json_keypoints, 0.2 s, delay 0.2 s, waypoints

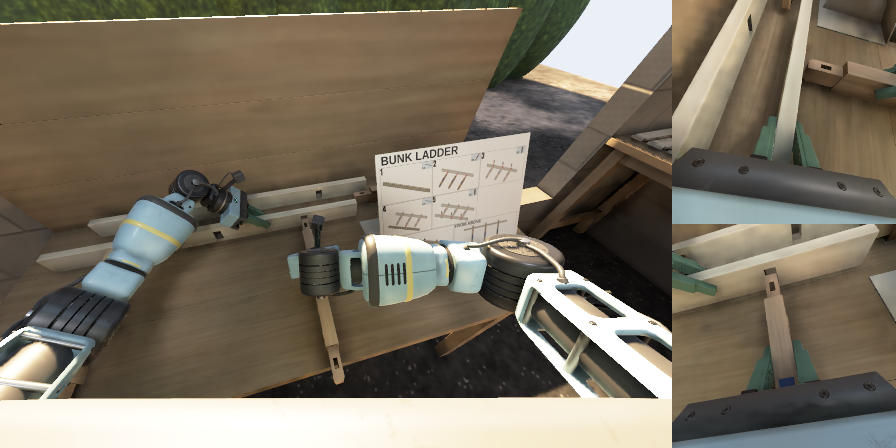R 515 61 40, 65 16 -74, 25 -97 0, 26. L 637 210 41, 17 -66 -73, -97 -25 0, 22. Base. Head 0 48. Camera 183 0 532, 67 0 -74, 0 -100 0
{"right": {"points": [436.5, 41.8, 129.2, 509.1, 83.5, 40.3, 520.4, 39.3, 40.5]}, "left": {"points": [616.5, 288.4, 129.0, 617.2, 204.2, 41.0, 657.6, 214.8, 41.1]}, "base": [0.0, 0.0, 0.000], "head": [-0.002, 0.839]}

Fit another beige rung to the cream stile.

{"right": {"points": [452.7, 45.8, 125.1, 530.5, 76.9, 38.7, 535.7, 57.2, 38.7]}, "left": {"points": [615.8, 288.5, 128.9, 627.5, 207.2, 40.8, 646.8, 212.4, 41.0]}, "base": [-0.1, 0.1, 0.000], "head": [-0.003, 0.839]}
